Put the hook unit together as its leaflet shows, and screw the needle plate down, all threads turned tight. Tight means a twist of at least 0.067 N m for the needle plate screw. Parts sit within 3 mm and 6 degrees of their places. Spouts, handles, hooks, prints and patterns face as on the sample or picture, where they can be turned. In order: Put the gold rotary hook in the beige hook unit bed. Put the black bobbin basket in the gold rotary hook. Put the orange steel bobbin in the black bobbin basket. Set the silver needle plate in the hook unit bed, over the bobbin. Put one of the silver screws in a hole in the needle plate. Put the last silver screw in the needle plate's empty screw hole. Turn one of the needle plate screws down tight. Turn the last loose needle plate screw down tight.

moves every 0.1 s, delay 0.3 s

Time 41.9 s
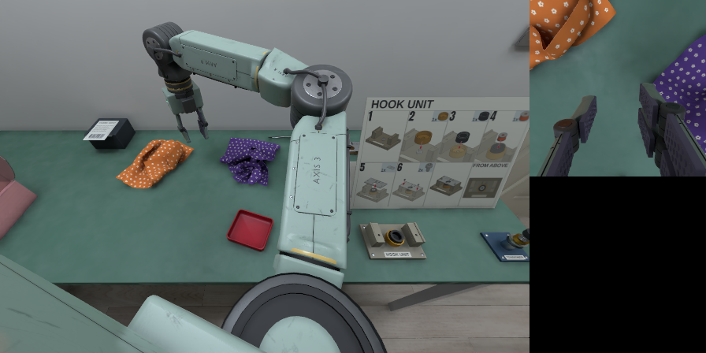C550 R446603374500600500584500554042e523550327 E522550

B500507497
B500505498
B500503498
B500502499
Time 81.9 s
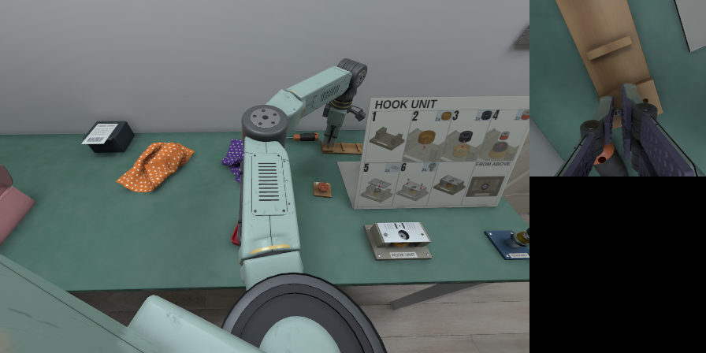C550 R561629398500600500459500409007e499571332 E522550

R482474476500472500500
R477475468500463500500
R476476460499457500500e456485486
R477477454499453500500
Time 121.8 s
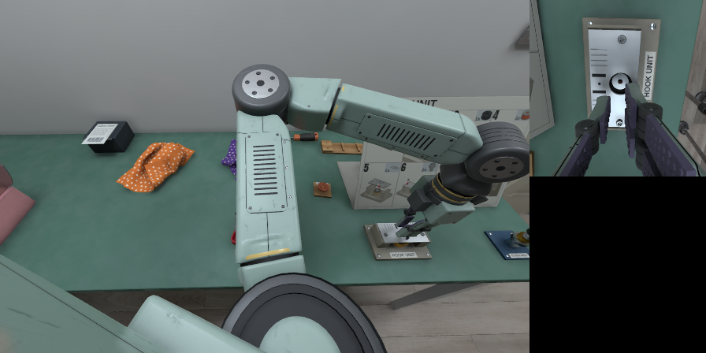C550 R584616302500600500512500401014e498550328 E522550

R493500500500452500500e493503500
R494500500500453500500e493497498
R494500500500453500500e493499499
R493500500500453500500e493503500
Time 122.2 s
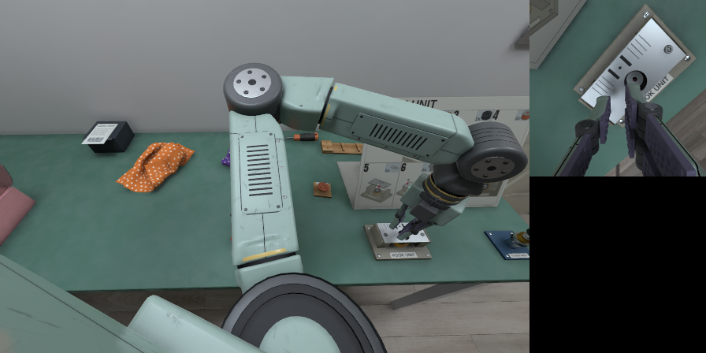C550 R581616302500600500574500433014e495550328 E522550

R493500500500452500500e493497498
R493500500500453500500e493495497
R494500500500454500500e493502500
R495501500500460500500e494502500
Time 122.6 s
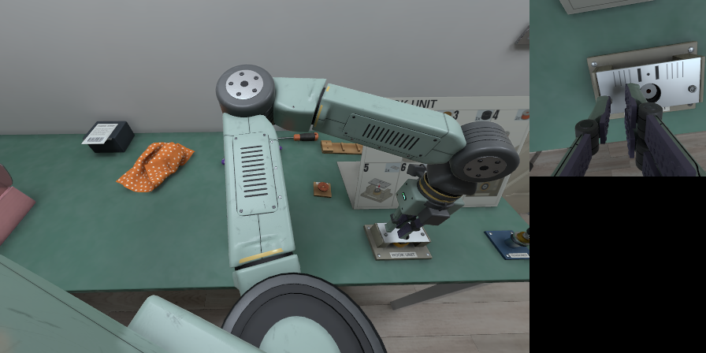C550 R578616302500600500600500495014e492551327 E522550

R496503500500467500500
R496506500500477500500
R498508500500487500500
hold
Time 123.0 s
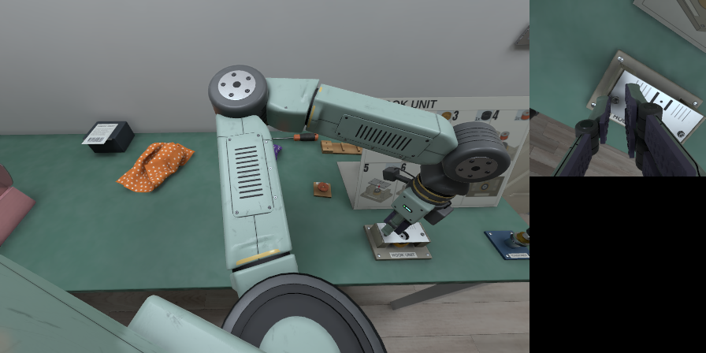C550 R576617302500600500582500557014e489550327 E522550

R500502500
R500500500500500500500
hold
hold
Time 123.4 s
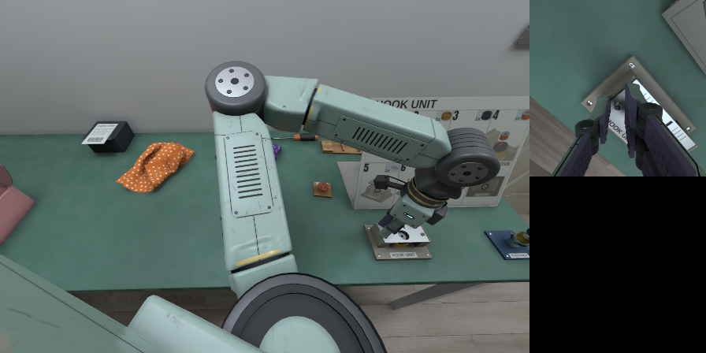C550 R575619302500600500567500575014e488549326 E522550

R500503500
R500505501
R500507501
R500506500
hold
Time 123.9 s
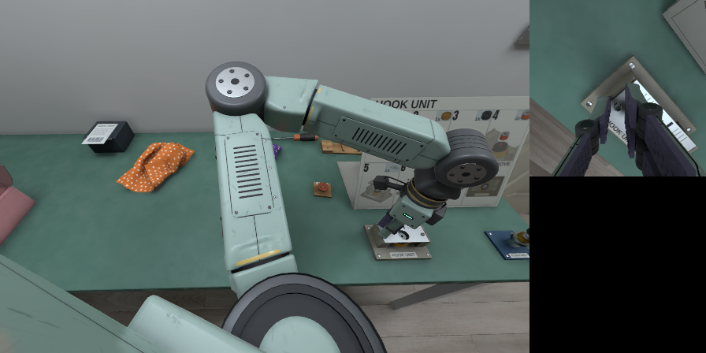C550 R575620302500600500567500575014e488549326 E522550

R500501500
hold
hold
R500500500500502500486
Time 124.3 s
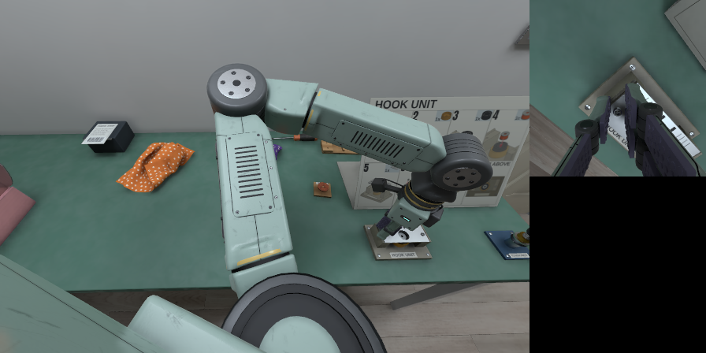C550 R575622302500600500567500575014e488550326 E522550

R500500500500507500500
R501500501500527500500
R502500502500547500500
R503500501500558500500e502521507
R503500501500559500500
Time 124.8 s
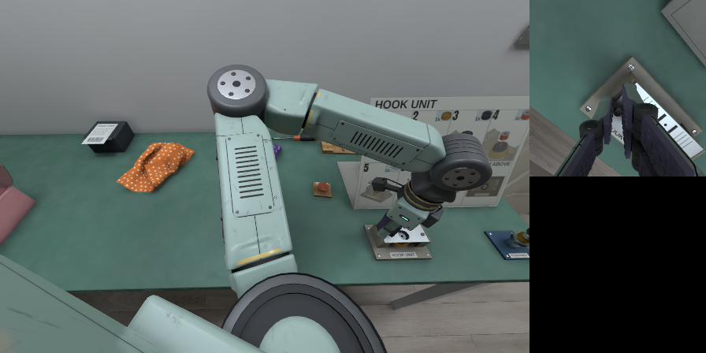C550 R575622302500600500573500569008e488550327 E522550

R503500500500559500500
R503500499500559500500
R502500498500560500500
R502500498500560500500e504517504
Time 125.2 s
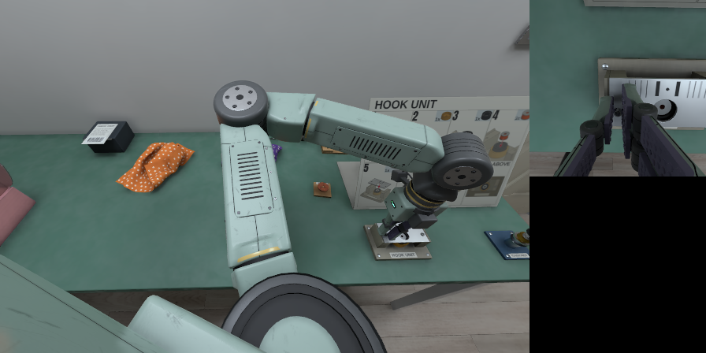C550 R576622302500600500600500492008e489557329 E522550

R501500497500560500500
R500500497500559500500
R500500497500560501500
R499500497500558501500
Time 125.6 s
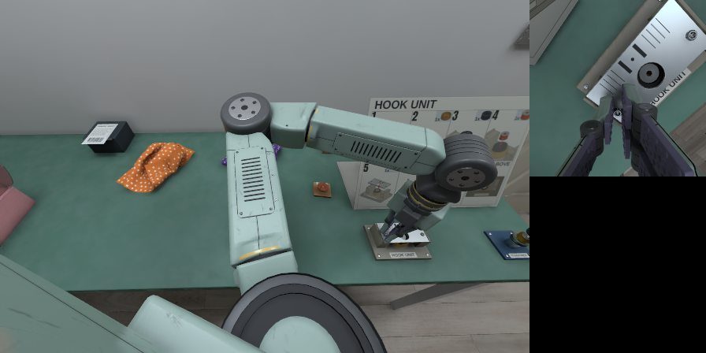C550 R577622302500600500559500419007e491564331 E522550

R498499497500559500500e501516502
R497499498500559500500
R497499498500560501500
R496499499500560501500e500503500
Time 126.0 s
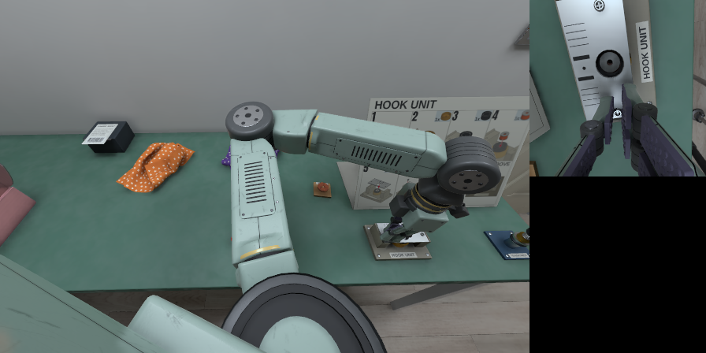C550 R578622300500600500476500403007e493569332 E522550

R496499499500560500500e495494499
R496499500501558500500e496494499
R496499501501559500500
R496499502500559500500
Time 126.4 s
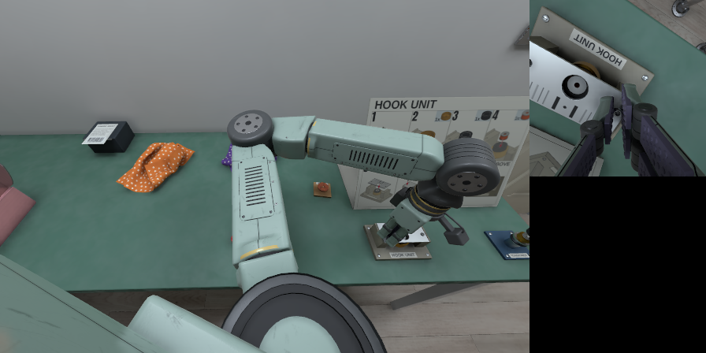C550 R577622299500600500410500457007e493574332 E522550

R496499502500560500500e497494498
R497499503501559500500e495492499
R497499504501559500500
R498499504501559500500
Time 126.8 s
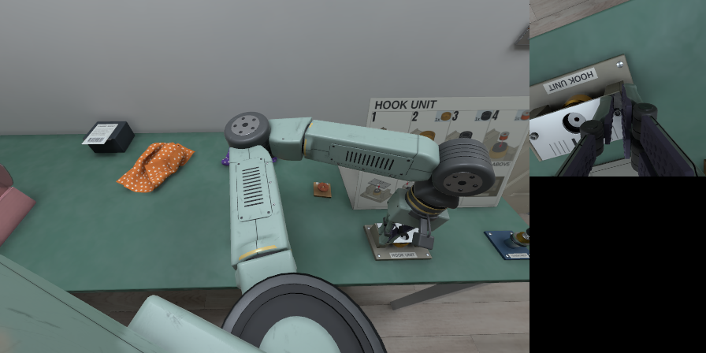C550 R575622299500600499409501541007e492575332 E522550

R499499504500559500500
R500499504500556500500
R500499503500536500500
R500499501500513500500
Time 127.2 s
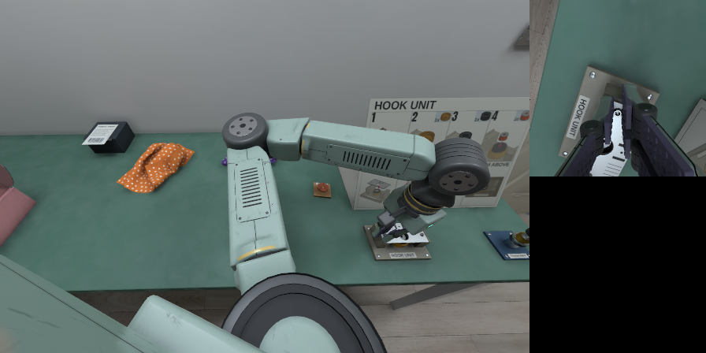C550 R574623300500600500472500596007e490575332 E522550

hold
hold
R500499500500497500510
R500499500500492500507
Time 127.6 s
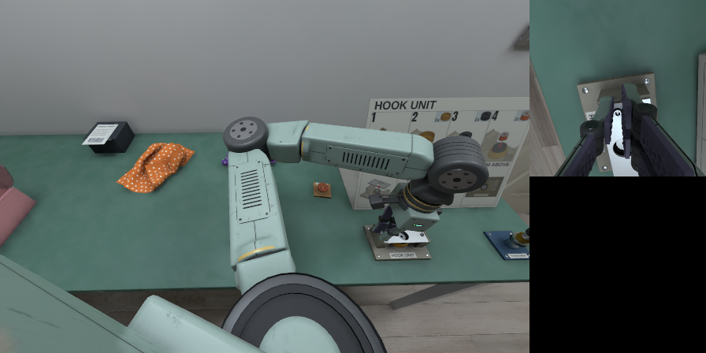C550 R574623301500600500515500599007e491578332 E522550

R500498499500473500500
R501499497500453500500
R501500496500443500500
R501500497500440500500
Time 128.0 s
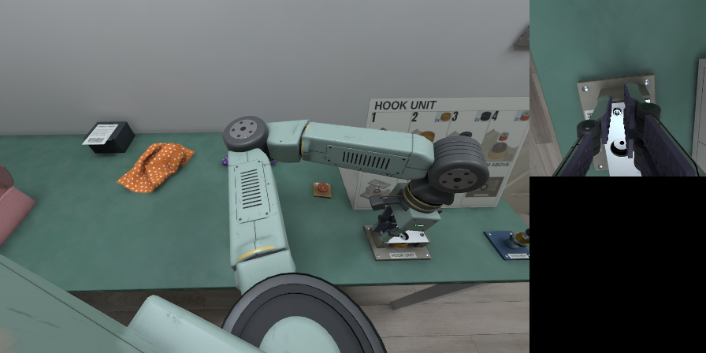C550 R574622301500600500505500600015e491577332 E522550

R502499498500441500500
R503499498500440500500
R503500498500440500500
R503500500500440500500e503489498
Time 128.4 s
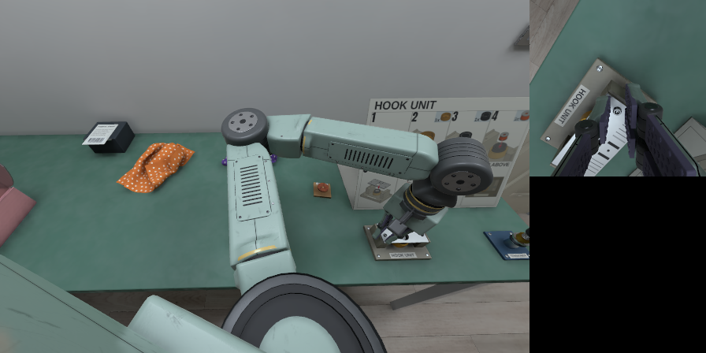C550 R575622300500600500430500571015e491572332 E522550

R503500501500441500500
R504500501500441500500
R503500501500440500500
R503500502500440500500
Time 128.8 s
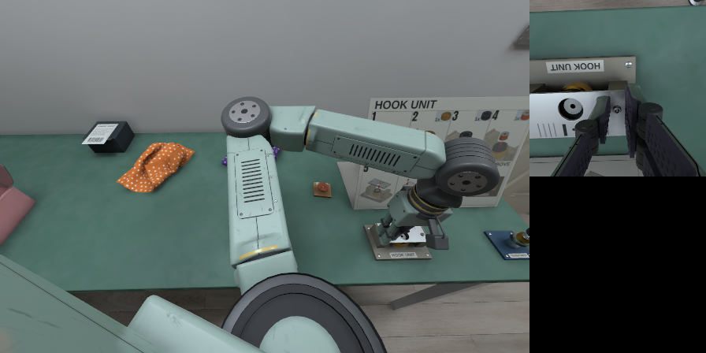C550 R576622299500600500400500492015e491566331 E522550

R502500503500440500500
R501500503500441499500
R500500503500440499500
R500499503500441500500e499486496
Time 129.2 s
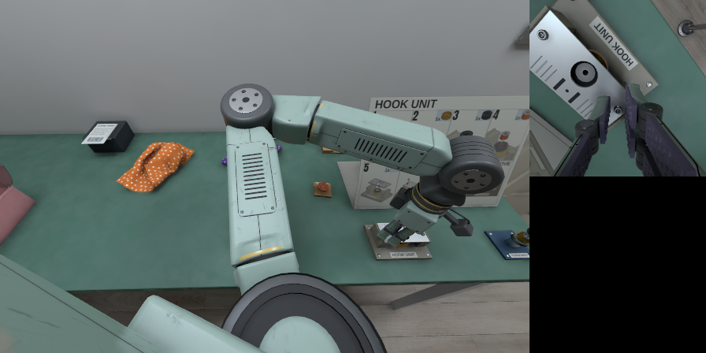C550 R577621300499600500442500418015e492559330 E522550

R499499503500440500500
R499500503500441500500e498494498
R497500503500442500500e497500499
R498500502500441500500
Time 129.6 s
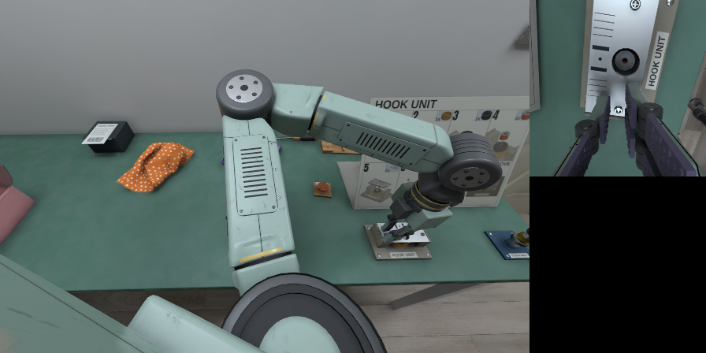C550 R577622301500600500526500404015e491553328 E522550

R497500501500440500500e497502500
R497500500500440500500e497502500
R497501500500440500500e496501500
R496501500500440500500e497500499
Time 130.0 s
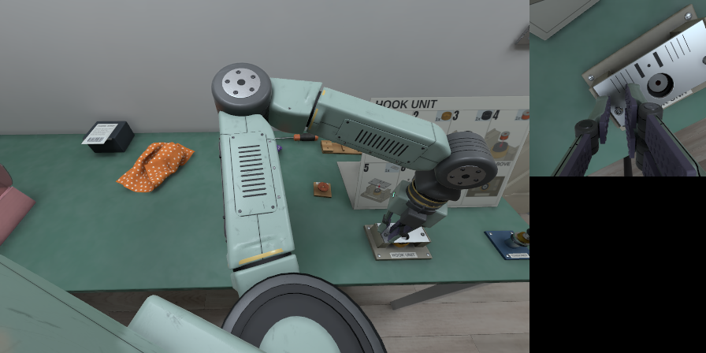C550 R576622302500600500591500458015e490549327 E522550

R497501499500441500500e497496498
R498501499500445500500
R499501499500464500500
R499500499500486500500
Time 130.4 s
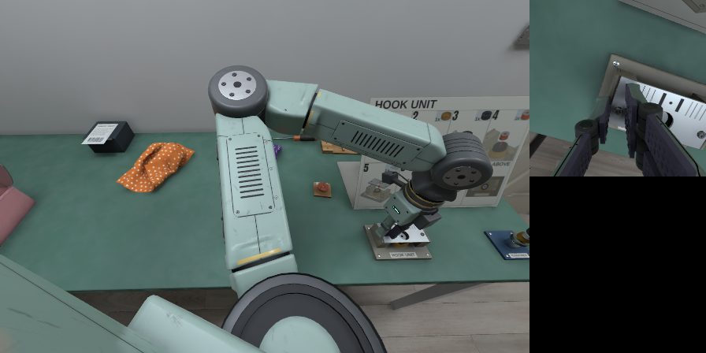C550 R575622302500600500591500542015e489550327 E522550

hold
hold
R500500500500502500485
R500500501500507500500
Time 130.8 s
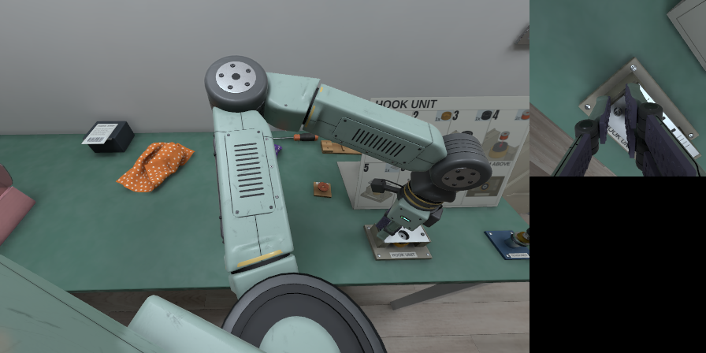C550 R574622302500600500565500576015e488546325 E522550

R502500501500527500500
R503500502500547500500e502519507
R504500501500557500500
R504501501500559500500
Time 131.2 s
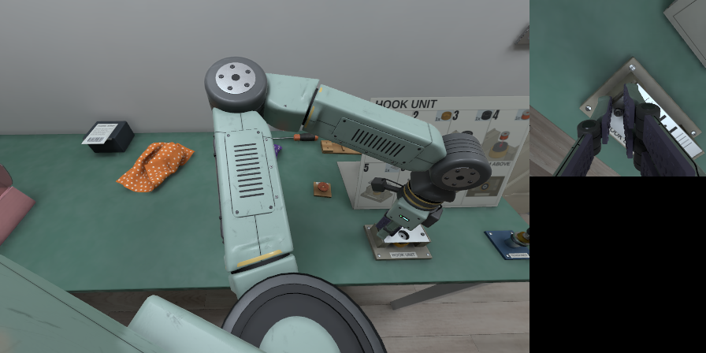C550 R574622302500600500572500570009e488547325 E522550

R504501500500559500500
R504501499500560500500
R503501498500560500500
R503500498500560500500e504518505
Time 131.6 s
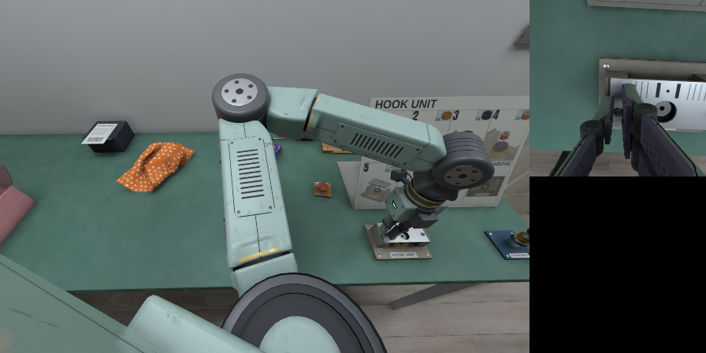C550 R576622303500600500600500495007e489554328 E522550

R502500497499560500500
R501500497499560500500
R501500497500559500500
R500500496500560500500
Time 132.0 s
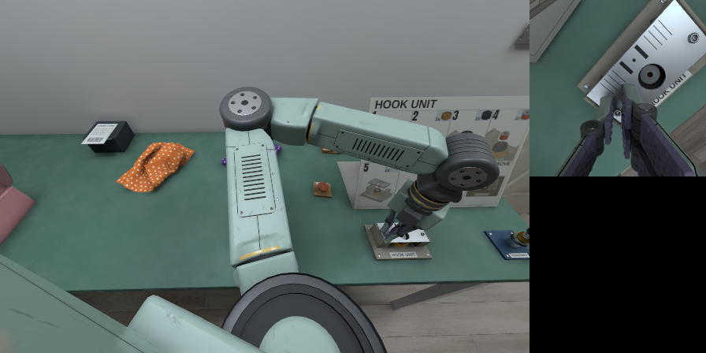C550 R577622302500600500560500420007e491561330 E522550

R499500497500559500500
R498500497500559500500e502517502
R498500498500559500500
R497500498500558500500
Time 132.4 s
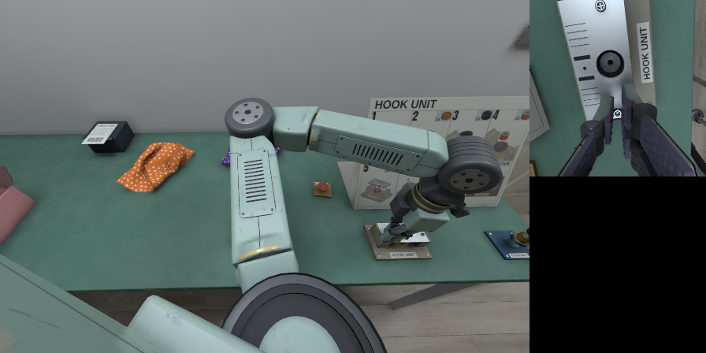C550 R578622300500600500477500403007e493567331 E522550

R497500499500559500500
R497500500500559501500e498499500
R496500500500559501500e497492499
R496500501500560500500e496497499
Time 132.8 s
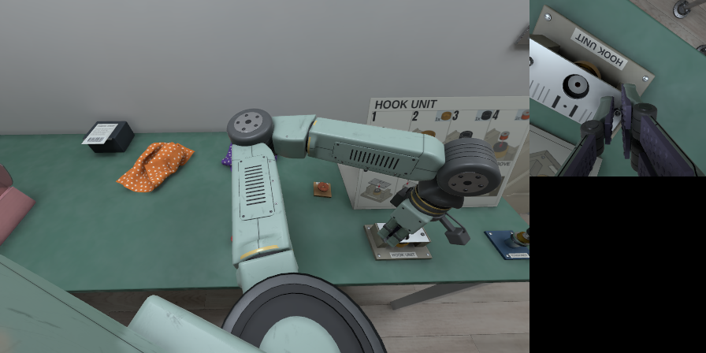C550 R577622299501600500411500455007e493573332 E522550

R497500502501559500500
R497500502501559500500e498498499
R498500503500559500500e494492499
R498500504500559500500
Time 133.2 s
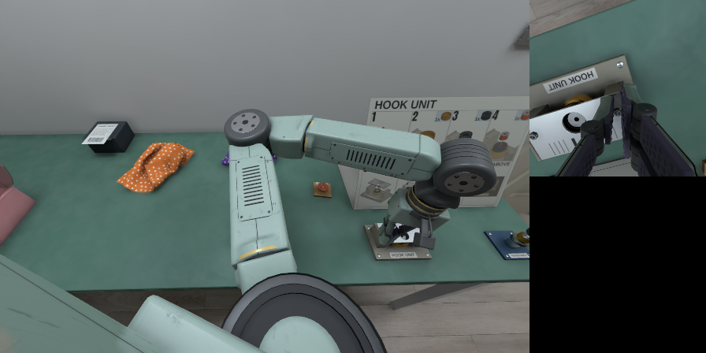C550 R575622299500600500408500540007e492573332 E522550

R499500504500559500500
R500500504500555500500
R500500502500535500500
hold
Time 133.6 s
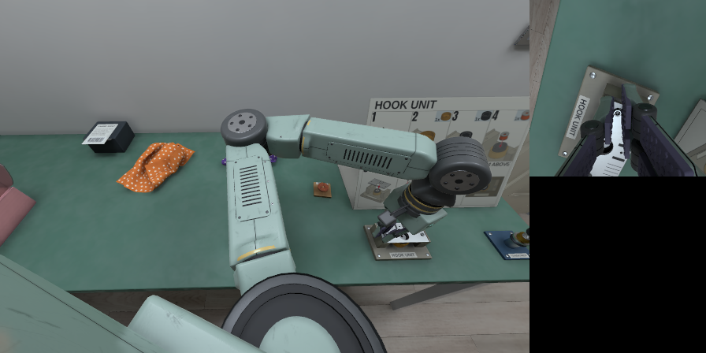C550 R574622300500600500472500596007e490573332 E522550

hold
hold
R501500500500498500510
R501500500500493500507
